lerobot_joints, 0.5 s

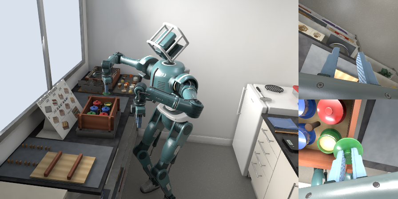R joints 87 73 -79 124 -87 97 62, 364 -302 1018, 0 0 -100, -20 -98 0, 14. L joints 96 59 -79 101 96 -105 21, 448 302 1087, 0 0 -100, 37 93 0, 34. Torso joints 417. Base. Camera 1108 1330 1838, -52 -73 -44, -83 55 6
{"right_j1.pos": 86.7, "right_j2.pos": 73.0, "right_j3.pos": -79.3, "right_j4.pos": 123.6, "right_j5.pos": -86.8, "right_j6.pos": 96.6, "right_j7.pos": 62.3, "right_grip.pos": 12, "left_j1.pos": 95.9, "left_j2.pos": 59.2, "left_j3.pos": -79.0, "left_j4.pos": 101.2, "left_j5.pos": 96.4, "left_j6.pos": -105.2, "left_j7.pos": 21.4, "left_grip.pos": 31, "t1.pos": 417.2, "forward.pos": 0.0, "left.pos": 0.0, "turn_left.pos": 0.0}

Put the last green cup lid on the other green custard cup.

{"right_j1.pos": 86.6, "right_j2.pos": 62.5, "right_j3.pos": -81.8, "right_j4.pos": 122.3, "right_j5.pos": -88.7, "right_j6.pos": 94.9, "right_j7.pos": 71.5, "right_grip.pos": 0, "left_j1.pos": 96.2, "left_j2.pos": 59.1, "left_j3.pos": -78.9, "left_j4.pos": 101.1, "left_j5.pos": 96.6, "left_j6.pos": -105.5, "left_j7.pos": 21.4, "left_grip.pos": 31, "t1.pos": 415.0, "forward.pos": 0.0, "left.pos": 0.2, "turn_left.pos": 0.0}
